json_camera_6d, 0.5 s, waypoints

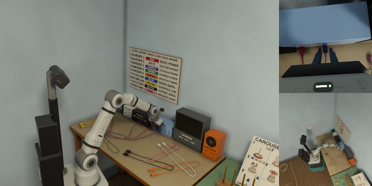R 153 285 1857, 29 74 61, 70 27 -66, 25. Base. Camera 970, 3 -93 -36
{"arm": {"position": [0.153, 0.285, 1.857], "rotation": [0.656, -0.614, 0.438, 0.698, 0.275, -0.661], "gripper": 0.025}, "base": [0.000, 0.000, 0.000]}

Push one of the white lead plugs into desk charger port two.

{"arm": {"position": [0.143, 0.269, 1.789], "rotation": [0.400, -0.689, 0.605, 0.902, 0.178, -0.393], "gripper": 0.028}, "base": [0.000, 0.000, 0.000]}
